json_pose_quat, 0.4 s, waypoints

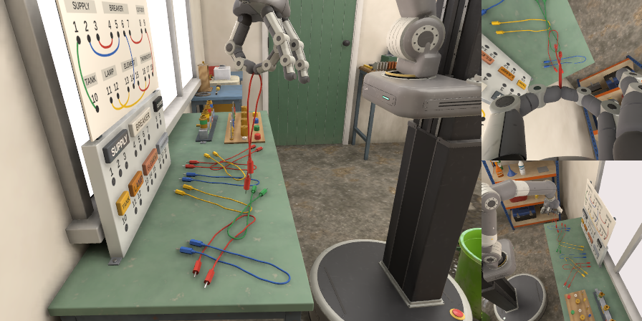R 546 253 374, 13 23 -96, -77 64 5, 0, tips 0 -12 159, 30 97 176, 0 7 162, -30 97 176. Camera 623 925 479, -5 -91 -41, -100 8 -4
{"arm": {"position": [0.546, 0.253, 0.374], "rotation": [0.108, -0.416, 0.900, 0.078], "gripper": 0.000, "thumb": [0.000, -0.012, 0.159], "index": [0.030, 0.097, 0.176], "middle": [0.000, 0.007, 0.162], "ring": [-0.030, 0.097, 0.176]}}

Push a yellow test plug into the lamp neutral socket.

{"arm": {"position": [0.546, 0.253, 0.373], "thumb": [0.000, -0.008, 0.156], "index": [0.030, 0.096, 0.176], "middle": [0.000, -0.001, 0.157], "ring": [-0.030, 0.097, 0.175]}}
